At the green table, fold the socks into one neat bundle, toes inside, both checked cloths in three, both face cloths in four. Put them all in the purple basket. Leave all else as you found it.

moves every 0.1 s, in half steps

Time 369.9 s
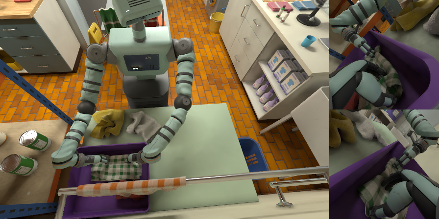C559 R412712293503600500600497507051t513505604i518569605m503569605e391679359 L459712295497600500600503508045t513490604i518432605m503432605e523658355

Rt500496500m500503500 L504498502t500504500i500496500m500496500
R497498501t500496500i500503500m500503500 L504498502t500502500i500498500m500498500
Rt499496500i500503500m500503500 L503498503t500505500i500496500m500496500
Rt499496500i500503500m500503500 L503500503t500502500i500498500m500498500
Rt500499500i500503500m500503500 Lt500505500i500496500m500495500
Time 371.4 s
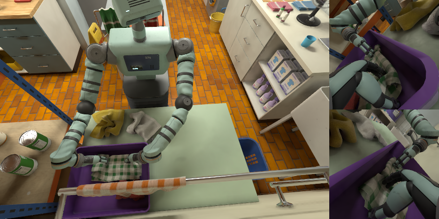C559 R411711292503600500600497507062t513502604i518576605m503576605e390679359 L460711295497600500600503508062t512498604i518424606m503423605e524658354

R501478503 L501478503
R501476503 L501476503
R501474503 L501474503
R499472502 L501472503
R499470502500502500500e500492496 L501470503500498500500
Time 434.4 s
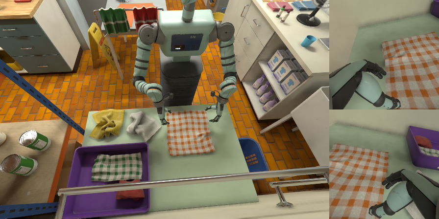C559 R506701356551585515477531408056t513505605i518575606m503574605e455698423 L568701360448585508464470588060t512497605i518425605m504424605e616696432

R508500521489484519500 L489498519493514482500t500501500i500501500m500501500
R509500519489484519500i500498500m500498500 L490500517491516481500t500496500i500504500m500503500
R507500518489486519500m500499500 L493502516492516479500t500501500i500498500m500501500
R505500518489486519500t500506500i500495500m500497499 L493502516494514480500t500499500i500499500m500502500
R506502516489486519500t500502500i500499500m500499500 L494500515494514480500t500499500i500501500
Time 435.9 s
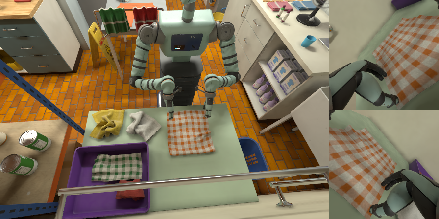C559 R509707364500600498508498400048t513509605i518570605m503570605e450696424 L565706368500600498493502600048t513491605i518430605m504430605e619694431

R499534502 L501534503
R501526503 L501526503
R499516502 L499516502
R499508502 L499508502
R501504503t500502500i500498500m500498500 L499504502t500499500i500502500m500502500
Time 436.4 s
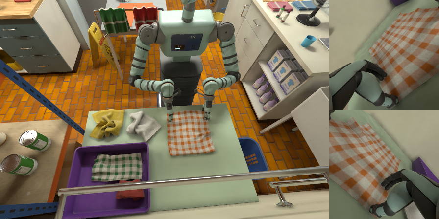C559 R509713364500600498508498400048t513509605i518570605m503570605e449697426 L565713368500600498493502600048t513491605i518430605m504430605e620695434

R502502501t500505500 Lt500498500m500501500
Rt500502500m500498500 L502502501t501489499i500507500m500504500
R500500500t500504500i500497500 Lt502478496i500514498m500507499
Rt501512498i500492499m500496499 L500502500t502471492i500519496m500511497
R501500498497500501500t502521496i499486498m500493499 L500502500t502477493i500516496m500511497
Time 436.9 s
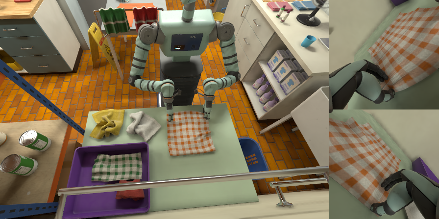C559 R509713364500600499508499400039t513514604i518565605m503567605e449697426 L565713368500600498493502600019t514473602i518444604m504437604e620695434

R501500498t502527493i499483496m500489498 L500500500t500490497i500508498m500508499
R498500499t501518495i500487497m500490498 L501500498498500499500t499502502i500499501m500503501
R498500499t499488503i501506502m500500501 L499498497t499512505i500493503m500498502
R501500498 L499498497t499518505i500490503m500495502
R502498496498500499500t499485505i500508503m500502502 L502500496t499514503i500493502m500497501
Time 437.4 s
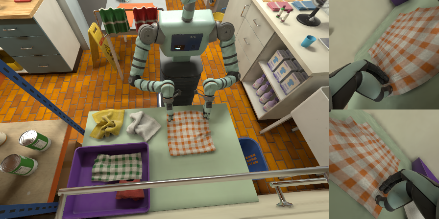C559 R509713363500600497508497400020t513525603i518557605m503559605e449697426 L565713367500600497493503600016t513472603i518445604m504442604e620694433

Rt499494501 L502500496t499509502i500495501m500499501
R499500497t499500500i500498500m500498500 L501502498498498499500t499504501i500499500m500502500
R500502496m500498500 L499502497t499503501
Rt500503500i500496500m500497500 L499502497t500499501i500503500m500502500
R502500496t500504499i500496499m500499499 L502504496t500496500
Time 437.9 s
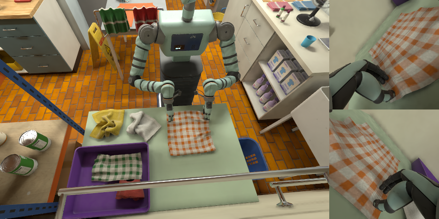C559 R509713362500600497508497400024t512521604i518557606m503557605e449696425 L565713365501600497492503600025t512480605i518442605m504442605e620694433

R500500496498500499500t501512498i500492498m500497499 L502504496t501486496i500508498m500503499
R500502496t502520494i499487496m500494498 L502504496497500501500t502476492i499514496m500507498
Rt502518494i499488496m500494498 Lt503474490i499515495m500509497
R501498498497500501500t499494502i500503502m500500501 L498500499i500512496
R501498498t499492504i501504503m500498502 L499500497498500499500i500511496m500506498
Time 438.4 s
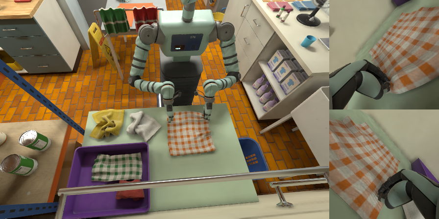C559 R509713361500600496508496400000t514537601i517547603m503552603e449696425 L565713364500600496492504600000t514462600i517452603m504450603e620694432

R501500498498500499500 Lt502487494
R499500497498500499500t500502500i500497499m500499500 L501500498498500499500t502486493i499512495m500506498
R499502497t502514495i499489496m500495498 L502500496t502485493i499513495
R501502498497500501500t503524489i499483492m500492496 L502502496497500501500i499514494m500506498
R501500498t503522489i499485493 Lt502485493
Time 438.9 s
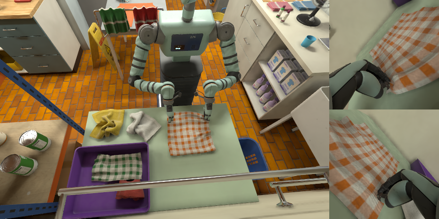C559 R509714360500600494508494400000t513538601i518544603m503547603e449696424 L566713363500600494492506600000t514460600i518451604m503453603e620693432

R500500500498500499500t503517491i499487494 L499502502498500499500i499515494m501505499
Rm501497499
Rt500490506i498504504m500500503 Lt502485492i499516493m501506498
Rt500489507i498504504 Li498517493m500506498
Rt500491506i498502503m500498502 Lt502484492
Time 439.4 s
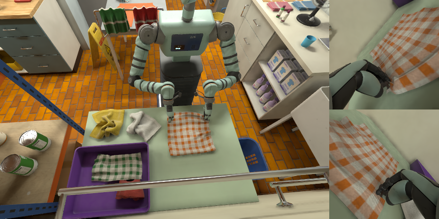C559 R509713359500600493508493401000t512543601i519542605m503545605e448696424 L565713363501600493492507599000t513459600i517451605m504455603e620693432

Rt501496504i499497500m500496501
Rt501498502i499496499m500495500 Lt505484492i503518492
R499502502t501499502m500495500
Rt502505499i498492497m501495498 Lm501504498
R500500500t504516493i497486493m501492496 L500500500
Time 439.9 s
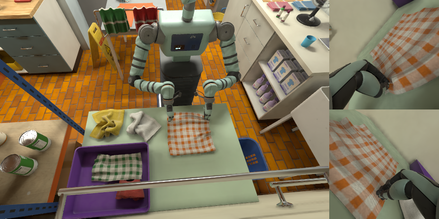C559 R509713359500600493508493401000t511542604i518541605m503542606e448696424 L565713363501600493492507599000t511459600i514451605m503456603e620693432

Rt505526486i496480489m501489493
Rt505526486i496480489
Ri496482490m501489494
hold
hold
hold
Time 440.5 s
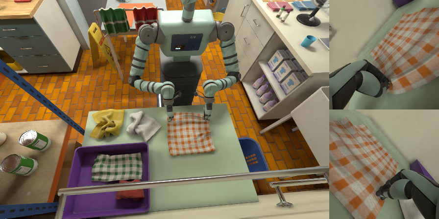C559 R509713359500600493508493401000t512544603i518539604m504541606e448696424 L565713363501600493492507599000t512459601i514450605m504456602e620693432

Rm501489494
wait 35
R499492502t505522488i497484491m501491495
R499486502t503512494i498490495m501494496
R501484503t501495500i500502500m500504500
R501488503t501494501i500503501m498501500
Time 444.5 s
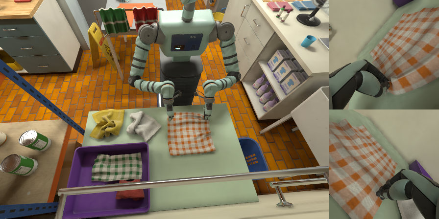C559 R509711359500600493508493401000t511543603i518539604m504542605e449696424 L565713363501600493492507599000t513459601i514450605m504457602e620693432

R501494503t502488501i500509501m500505500
R500496504t501490501i501505501m500502500
Rt500485502i501511502m500508501
R502498505t500488502i502508502m499505501
R501498507t500483503i502513503m499509501
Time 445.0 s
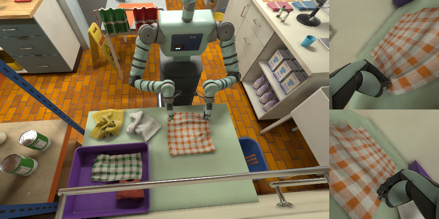C559 R510710360500600493508493401001t511534603i519547605m503548606e449696424 L565713363501600493492507599000t513459601i514450605m504457602e620693432

R502498510t500494501i500504501m500503500
R502498510t501492500i499507500m500507500
R502498510t501498500i499502499m501503500
R502498510t501493500i499507499m500507500
R502500510t501498501i499503500m500502500
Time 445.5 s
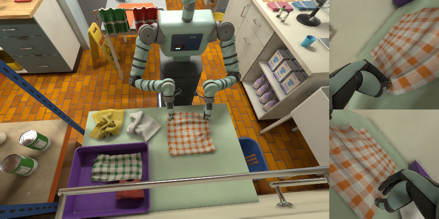C559 R510709362500600493508493401018t512524604i519555606m503555606e450697425 L565713363501600493492507599000t513459601i514450605m504457602e620693432

R503500508502500501500t501493501i499507500m500506500
R501498507t501498501i499502500m500502500
R501498507t500493500i500507499m501507499
R501500507t500499500i500501500m500501500
Rt500494500i500506500m500506500
